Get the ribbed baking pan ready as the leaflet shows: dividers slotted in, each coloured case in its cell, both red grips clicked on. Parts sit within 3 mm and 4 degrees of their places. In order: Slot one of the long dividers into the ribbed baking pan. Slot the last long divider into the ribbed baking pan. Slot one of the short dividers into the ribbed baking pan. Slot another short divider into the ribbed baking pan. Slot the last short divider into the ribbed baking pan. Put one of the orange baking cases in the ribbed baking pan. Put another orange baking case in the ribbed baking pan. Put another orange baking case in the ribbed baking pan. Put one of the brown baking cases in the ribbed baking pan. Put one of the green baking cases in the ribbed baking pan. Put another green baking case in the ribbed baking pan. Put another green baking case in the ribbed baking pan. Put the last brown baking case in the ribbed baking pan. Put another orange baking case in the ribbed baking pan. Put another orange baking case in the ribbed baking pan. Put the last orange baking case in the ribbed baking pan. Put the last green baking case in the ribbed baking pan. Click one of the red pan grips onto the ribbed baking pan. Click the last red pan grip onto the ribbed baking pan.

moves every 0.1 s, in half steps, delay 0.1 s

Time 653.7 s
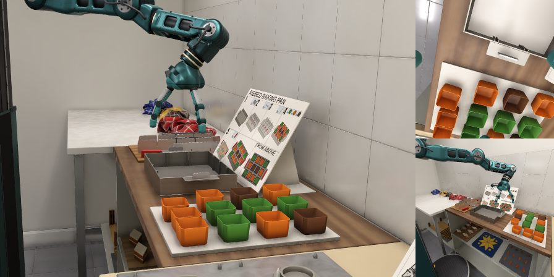C511 R488549562500600500600500506148t500416653i573542653m427542653e450472593

hold
Rt500506500i495497500m505497500
R503500499t500512500i490494500m510494500
Rt500511500i490494500m510494500
Rt500509500i491495500m509495500
Rt500506500i491495500m509495500
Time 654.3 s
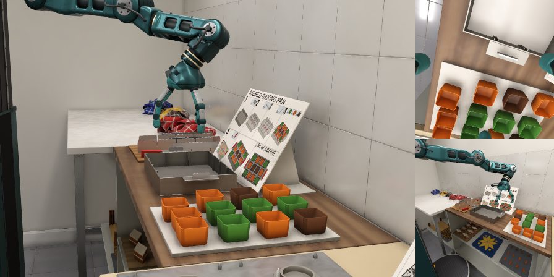C511 R488549562500600500600500506130t500427653i563537653m437537653e450474593

Rt500505500i491495500m509495500
Rt500505500i491495500m509495500
Rt500507500i491495500m509495500
Rt500508500i490494500m510494500
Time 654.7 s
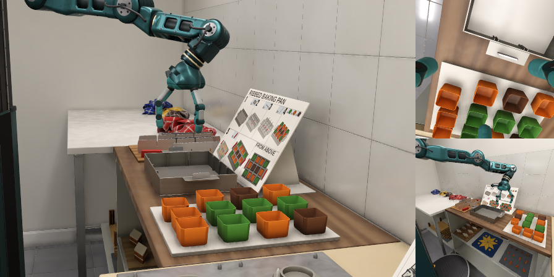C511 R488549562500600500600500506109t500434653i553531653m447531653e450474593

Rt500508500i490494500m510494500
Rt500508500i490494500m510494500
R506502502499504497500t500508500i490494500m510494500
R516506504496510494500t500508500i489494500m511494500
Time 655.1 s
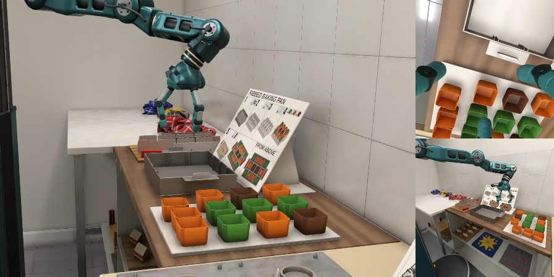C511 R488549562500600500600500506081t500445653i540523653m460523653e450474593

R525512508491516490500t500509500i489494500m511494500
R534516512488522486500t500512500i489493500m511493500
R542516518487528484500t500512500i489493500m511493500
R545518521488534482500t500513499i488493499m512493499
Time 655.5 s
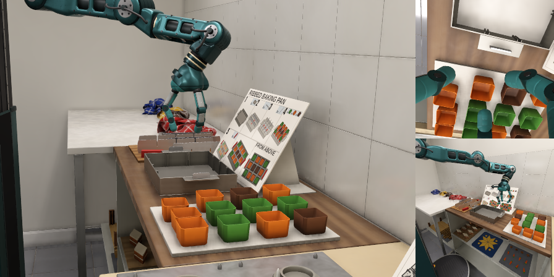C511 R493551563506600494600494496057t500456653i529516653m471516653e450475595

R549518523487540479500t500513499i489494499m511494499e501536522
R550518530488544478500t500513500i495497500m505497500e505540524
R548518535490550478500t500512500i496498500m504498500e501542529
R544518540491554479500t500509500i499500500m501500500e501542529
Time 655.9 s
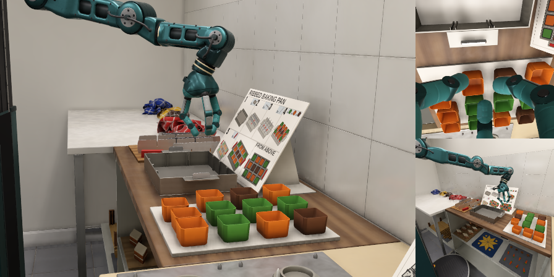C511 R504555569517596480591477467026t500474653i516509653m484509653e451484601

R537518546494558482500t500511495i483490491m517490491
R530516554498558484500t500502500i499499500m501499500
R521516559502558486500t500506498i493496497m507496497
R513518562506556490500t500517492i482490487m518490487
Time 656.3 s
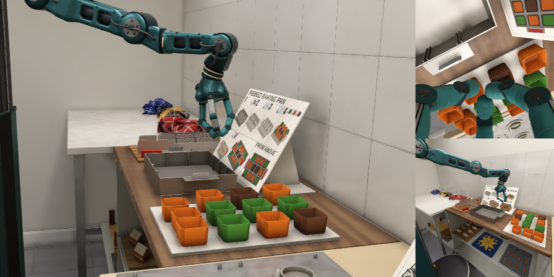C511 R511558577519594470571466438005t500484650i508504649m492504649e451489606

R508514564509556493500t500499501i502501501m498501501
R501512565510552496500i509505504m491505504
R494512565512546498500t500493504
R492510562511542500500
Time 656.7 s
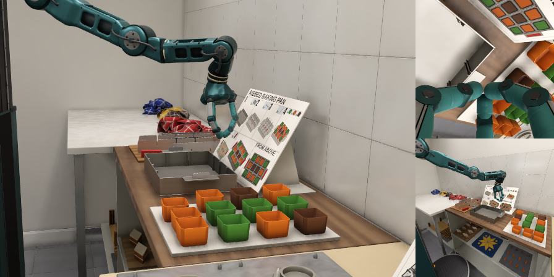C511 R513562592511595469536468413011t500485651i511506651m489506651e449500613

R492506555512536503500
R491506548512528503500
R491504537510522502500
R493504527506514502500
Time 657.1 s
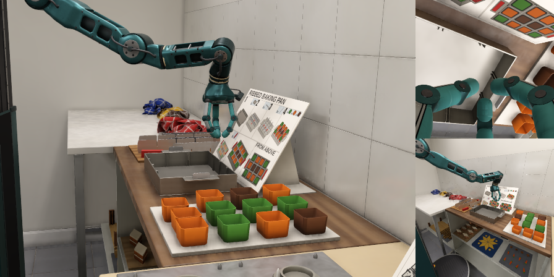C511 R511563603503597475514475404017t500483652i515508652m485508652e447504616

R498500514504508502500
hold
R498500499
hold
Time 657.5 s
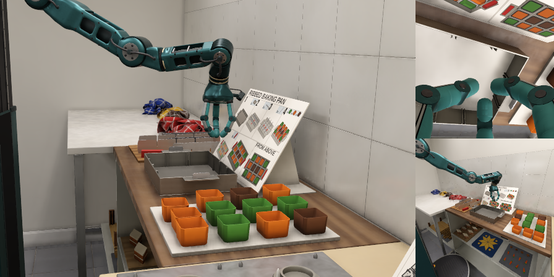C511 R510564606500597477509477403017t500483652i515508652m485508652e447505617

hold
R497500527500498500500
R493504558502496501500
R487508592504496500500
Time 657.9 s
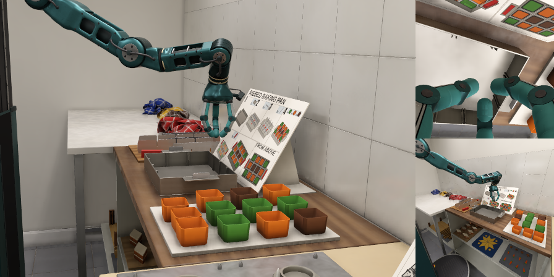C511 R510564610501597478510478403017t500483652i515508652m485508652e446507620

R483510614506494500500
R476512624506494500500
R473512627508494501500
R469514626508494501500
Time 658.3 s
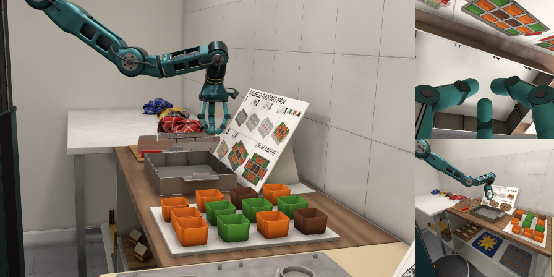C511 R506566633501598481514481403017t500483652i515508652m485508652e442516631

R467516625508494501500
R463518623508494501500
R462518623508494501500
R458518621508494501500
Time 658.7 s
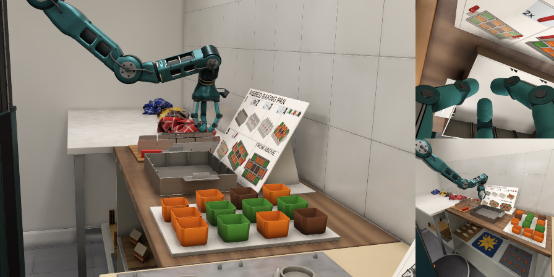C511 R499569659501599487519487403017t500483652i515508652m485508652e436521642

R454518620508494501500
R451516618509492499500
R446516618508492501500
R444516618508494501500
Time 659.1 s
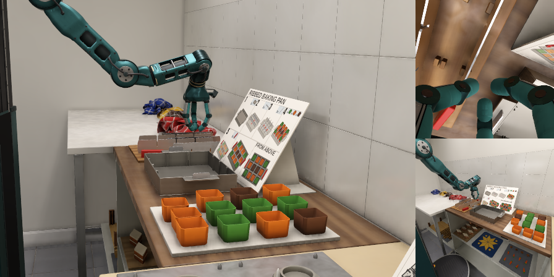C511 R489573684501600492523492403017t500483652i515508652m485508652e430524652

R443514615508494501500
R442514608508494501500
R444512598506494500500
R452512578506496500500
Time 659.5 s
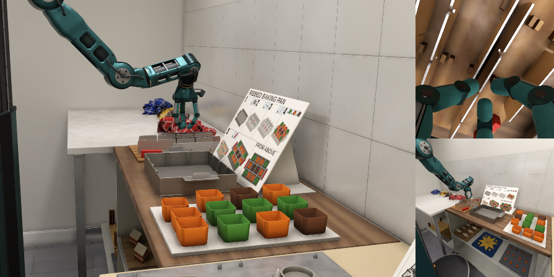C511 R478576707500600497528497404017t500483652i515508652m485508652e424526662

R467508553
R483506525504498502500
R494502508
hold
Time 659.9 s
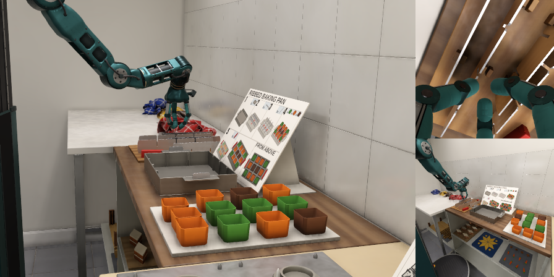C511 R472578717500600499529499404017t500483652i515508652m485508652e422526664

hold
hold
R500502500e500492500
Re498480499
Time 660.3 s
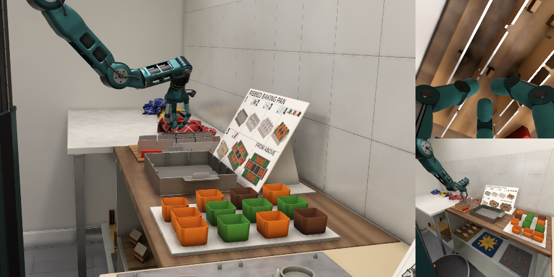C511 R472578717500600500530500404017t500483652i515508652m485508652e422526664

Re498470499
R501500498e498468499
Re498470499
R500498500e500476500
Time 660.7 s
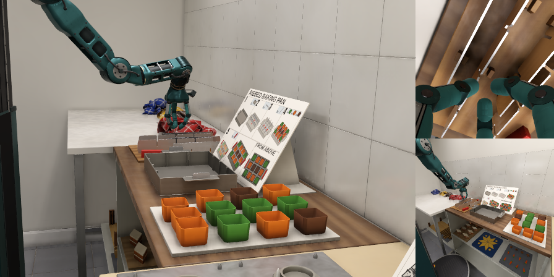C511 R472578717500600500530500404017t500483652i515508652m485508652e422519664

Re500486500
hold
hold
hold
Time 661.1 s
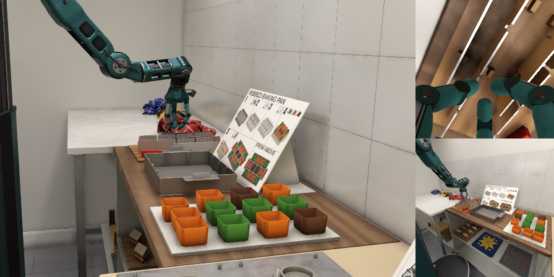C511 R472578717500600500530500404017t500483652i515508652m485508652e422518664

R499514502
R496530505
R496532505
R498524504
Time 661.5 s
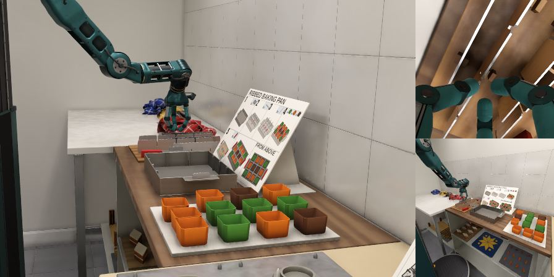C511 R471582718500600500530500404017t500483652i515508652m485508652e422517665

R500528500
R500532500
R501524498
hold
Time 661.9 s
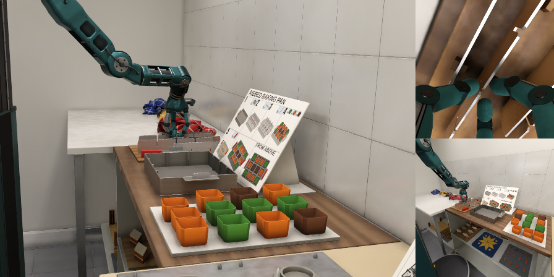C511 R471588718500600500530500405017t500483652i515508652m485508652e423516665

R500500500
hold
Rt500503500i498499500m502499500
Rt500505500i496498500m504498500
Rt500505500
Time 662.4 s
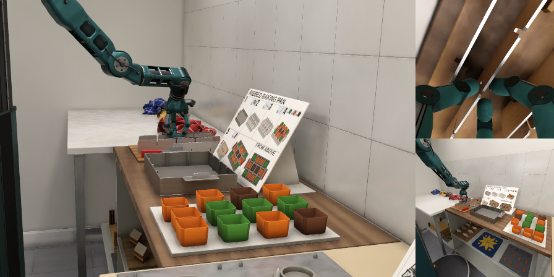C511 R471588718500600500530500404015t500485652i514508652m486508652e423516665

Rt500505500i496498500m504498500
Rt500505500i496498500m504498500
Rt500500499i498499500m504498500
Ri501500500m505497500
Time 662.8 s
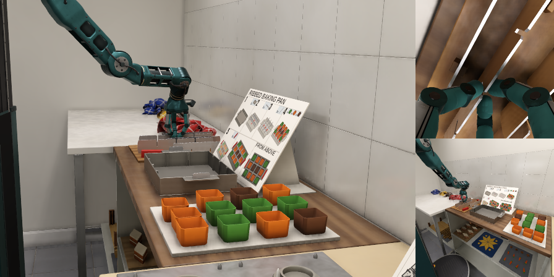C511 R471588718500600500530500404006t500489653i510506653m490506653e423516665

Rt500500499m505497499
Ri499499500m502499499
Rt500519490i477487484m522488483
Rt500534475i461477461m537478460
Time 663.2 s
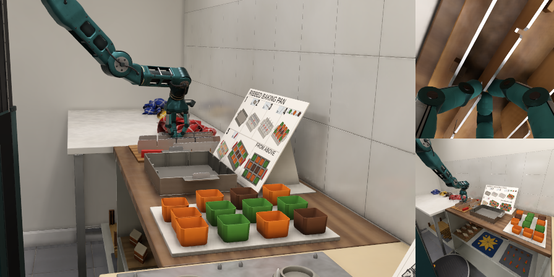C511 R471588718500600500530500404004t500488653i510506652m493504653e423516665

Rt500542462i457475443m543475442
R500494500t500541463i458476445m543475442
R500470500t500540464i459476446m542475443
R500442500
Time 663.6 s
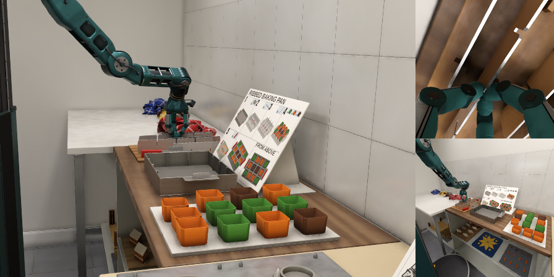C511 R471587718500600500530500404000t500490651i505503650m495503650e422517665

R500420500
R499414491500500500500
R501428455500504500500
R505450411500512500500
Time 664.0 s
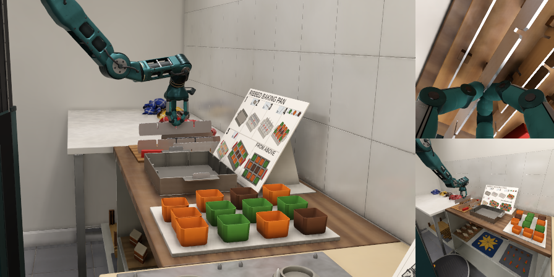C511 R471571717500600500530500404000t500490651i505503649m495503650e421519662

R507474379500522500500
R508486367500530500500
R510496363499538502500
R511500364499544502500
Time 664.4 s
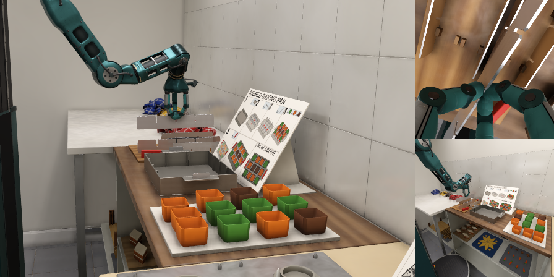C511 R473566692501600501513501401000t500490651i505503650m495503650e415527648

R515502370499550502500
R520500374498554499500
R526500381498556499500
R527500388497556501500
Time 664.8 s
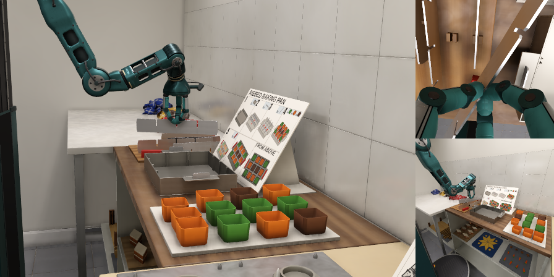C511 R475566669500600501482501402000t500490651i505503650m495503650e411531640

R531500394497556501500
R535500402498556499500
R538500405500556500500
R539500408500554500500
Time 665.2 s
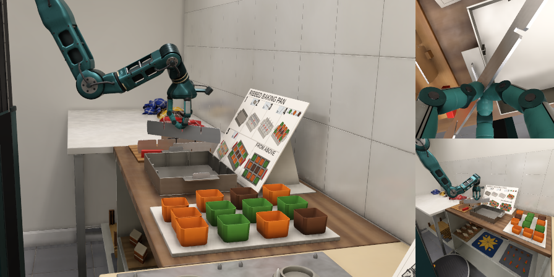C511 R482566644500600500440500420000t500490651i505503649m495503650e410531631

R540502409498556499500
R540508410498556499500
R538514414498554499500
R535518421498550499500
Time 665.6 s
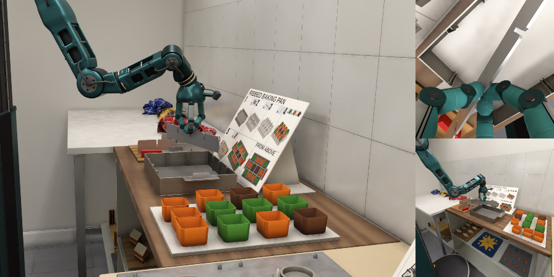C511 R489567627499600501416500445000t500490651i505503649m495503650e413530627

R527524440498538499500
R519526460499526497500
R509518480
R502506494498504499500
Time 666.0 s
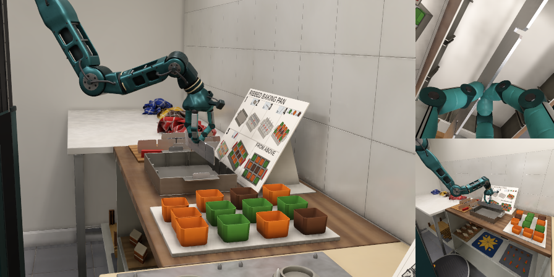C511 R495572614500600500404500471000t500490651i505503649m495503650e416528623

hold
hold
R498508504501502503500t500538467i460477450m541476447
R497516503501504507500t500534473i463479459m538478456
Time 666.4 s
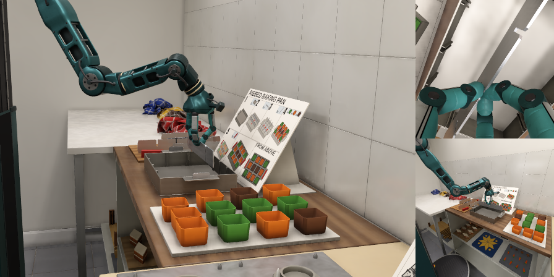C511 R496572613500600500404500473000t500490651i505503649m495503650e416528623

R497520501t500530478i468481467m534480465
R499520502t500527482i471483473m531482471
R499530502t500525484i473484476m529483474
R499538502t500524485i474485478m527484476
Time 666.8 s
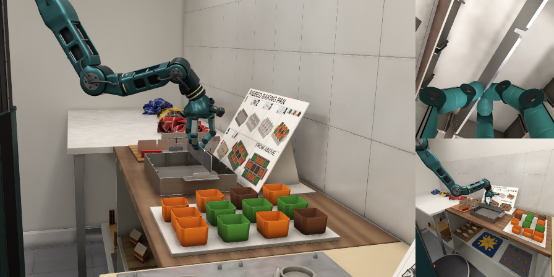C511 R495576614497600500403497475000t500490651i505503650m495503651e416528624

R500544500t500523486i476486480m526485478
R500546500t500522487i476486481m525485479
R499544502i477487481
R498536504t500521487i477487482m524486480
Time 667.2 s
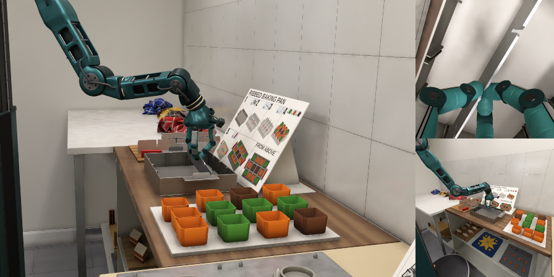C511 R495586613497600501403497475000t500490652i505503650m495503651e416528624

R498520504i478487482
hold
Ri478487483m523486481
hold
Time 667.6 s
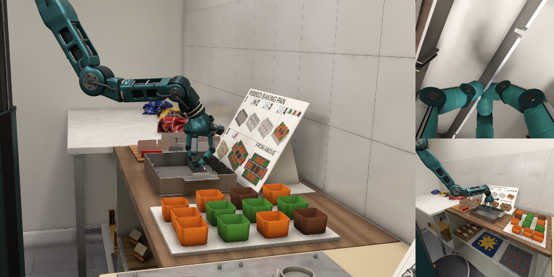C511 R495590614497600500403497475000t500490652i505503650m495503651e416528624

Rt500516491i483490488m518490487
Rt500505497i494497496m507496496
Rt500499500i501500500m499500500
Rt500499500
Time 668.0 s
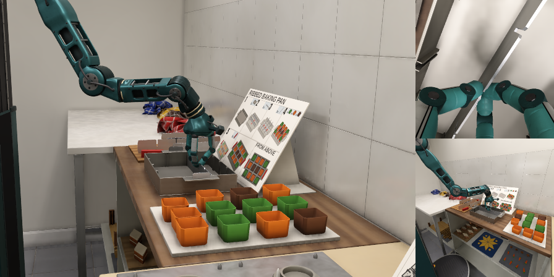C511 R495590614497600500403497474000t500488652i506503650m494503651e416528624

R500504500t500499500i501501500m499501500
Rt500499499i501501499m499501499
Rt500498499i502501499m498501499
Rt500498500
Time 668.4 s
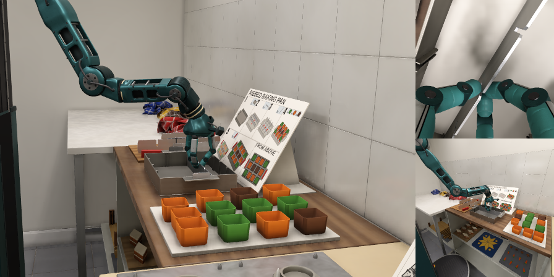C511 R495590614497600500403497474005t500486652i508505650m492505651e416528624

R500494500i501501500m498501500
R500470500t500501500
R499446508500496500500t500501500i502501501m497502501
R491438537500478500500t500500501i503502502m497502501
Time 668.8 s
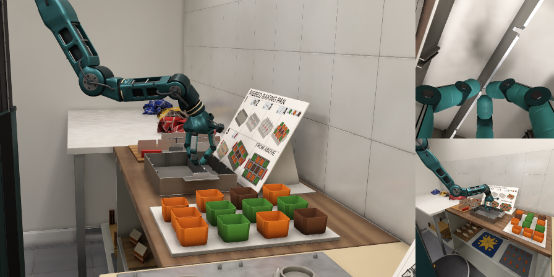C511 R495584614497600500404497474008t500485652i510505650m490506651e415528624

R480446569500460500500t500499500i503502502
R473462591500450500500t500499500i503502502m498501501
R473476595500446500500i502501501
R474490598500444500500
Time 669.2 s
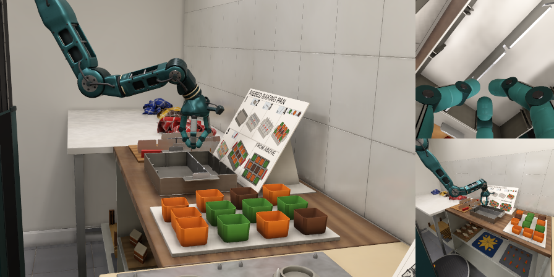C511 R491576628498600499414498448013t500485652i513507652m487507652e413530627

R475496596503446499500
R474500593502446501500
R473502595502446501500
R475500596502446501500
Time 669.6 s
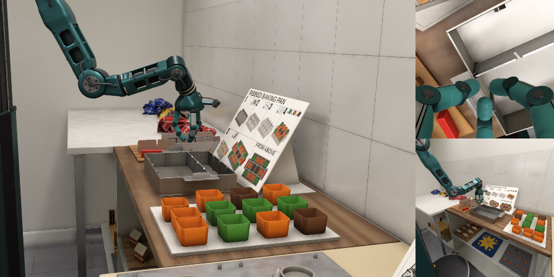C511 R486575648499600498441498419014t500484652i513508652m487508652e412531633

R475500596503446499500
R475500596503446499500
R473500595503446499500
R473500595502446501500
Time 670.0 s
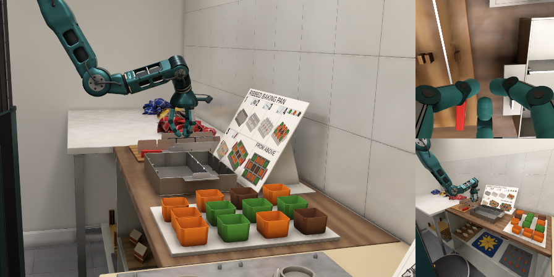C511 R481576668500600499476499403014t500484652i513508652m487508652e412530639

R474500593502446501500
R475502591502448501500
R477502586503452499500
R483504567501462498500
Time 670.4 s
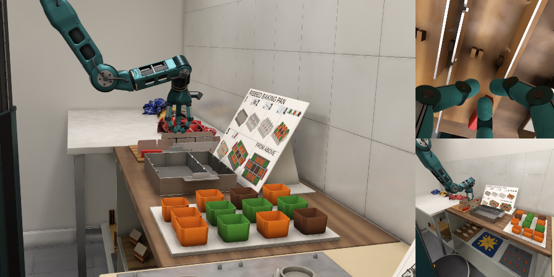C511 R475576690500600500518500402014t500484652i513508652m487508652e417526649

R487504547500472500500
R493502523502486501500
hold
hold
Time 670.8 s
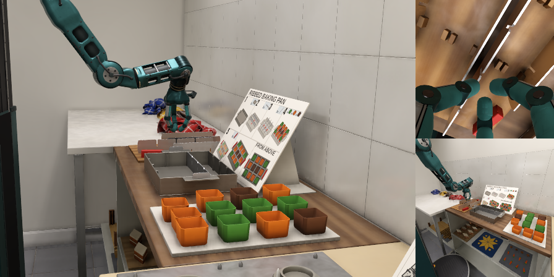C511 R473577696501600500531500405014t500484652i513508652m487508652e418525652

R501500498500500500500
R501504498
R501520498
R503534499499502502500
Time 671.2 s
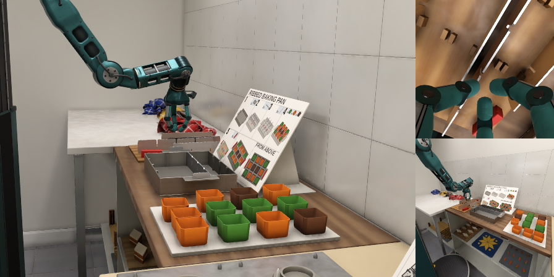C511 R473577696501600500531500405014t500484652i513508652m487508652e418525652

R501534498
R503524499
R501528498
R500534500
